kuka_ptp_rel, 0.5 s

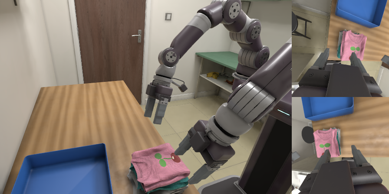R joints -5 45 7 82 26 29 -16, 609 -96 968, 31 24 -92, 4 -97 -24, 70. L joints 0 52 -9 91 30 29 -24, 610 134 966, 31 -24 -92, -4 -97 24, 70. Torso joints 729. Base. Camera 847 391 1326, -35 -82 -45, -93 36 5

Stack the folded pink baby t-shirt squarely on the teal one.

R: PTP_REL {A1 0.83, A2 -14.24, A3 7.88, A4 15.30, A5 12.24, A6 -9.03, A7 -14.12}
R: GRIP(76.7)
L: PTP_REL {A1 0.11, A2 -12.17, A3 4.93, A4 16.35, A5 12.28, A6 -8.55, A7 -13.90}
L: GRIP(76.7)
